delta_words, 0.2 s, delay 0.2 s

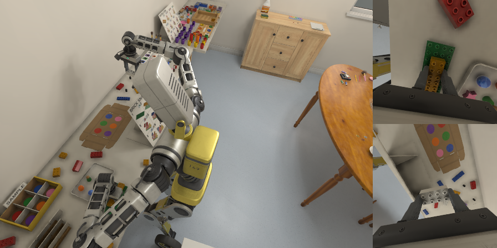R -252 769 1091, 0 100 0, -89 0 46, 62. L -266 1087 436, 0 100 0, -96 0 28, 30. Base. Camera 1892, 7 74 67, 100 -10 0

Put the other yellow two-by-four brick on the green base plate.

R right 0 close 10 L open 12 B500500500
